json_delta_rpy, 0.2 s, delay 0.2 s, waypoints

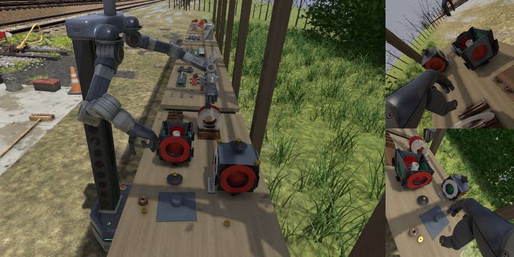R 294 -572 302, 0 0 -100, 87 50 0, 58, tips 15 10 124, 24 83 125, 6 83 125, -10 40 66, -21 39 59. L 565 65 220, 0 -10 -99, -1 99 -10, 24, tips 16 -27 125, 23 -65 126, 6 -66 125, -10 -40 66, -21 -38 59. Base. Camera 480 -1352 841, 0 87 -48, 100 3 5

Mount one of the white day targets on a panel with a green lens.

{"right": {"position": {"x": -0.1, "y": -0.6, "z": -0.4}, "rotation": {"roll": -0.4, "pitch": 0.0, "yaw": -0.1}, "thumb": {"thumb_x": 0.1, "thumb_y": 1.0, "thumb_z": 0.1}, "index": {"index_x": 0.0, "index_y": 0.2, "index_z": 0.0}, "middle": {"middle_x": 0.0, "middle_y": 0.1, "middle_z": 0.0}, "ring": {"ring_x": 0.0, "ring_y": -0.3, "ring_z": -0.3}, "little": {"little_x": 0.3, "little_y": 0.0, "little_z": 0.1}}, "left": {"position": {"x": 24.5, "y": 49.4, "z": -26.9}, "rotation": {"roll": -1.9, "pitch": 0.2, "yaw": 0.0}, "grip": 0.24, "thumb": {"thumb_x": -0.1, "thumb_y": -0.2, "thumb_z": 0.0}, "index": {"index_x": 0.0, "index_y": -0.1, "index_z": 0.0}, "middle": {"middle_x": 0.0, "middle_y": -0.3, "middle_z": 0.0}, "ring": {"ring_x": -0.1, "ring_y": -0.2, "ring_z": -0.3}, "little": {"little_x": 0.3, "little_y": 0.0, "little_z": 0.0}}, "base": {"forward": 0.4, "left": 0.1, "turn_left": 0.0}}
